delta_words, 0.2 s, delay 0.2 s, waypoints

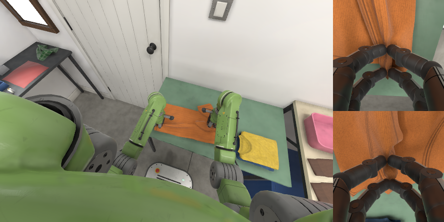R 277 703 305, 0 100 0, 30 0 95, 0, tips 18 -9 147, 18 6 148, -18 6 147, -18 -3 148. L -47 733 319, 0 100 0, -30 0 -95, 0, tips 18 4 147, 18 -10 147, -18 -9 148, -18 6 148. Base. Camera 1563, 0 87 49, 100 0 0

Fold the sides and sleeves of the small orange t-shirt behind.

R left 1 down 13 near 5 tipaway 0t500530481i500459469m500462471r500541468 L left 1 down 7 near 3 tipaway 0t500471481i500542471m500542470r500459469 B500500500
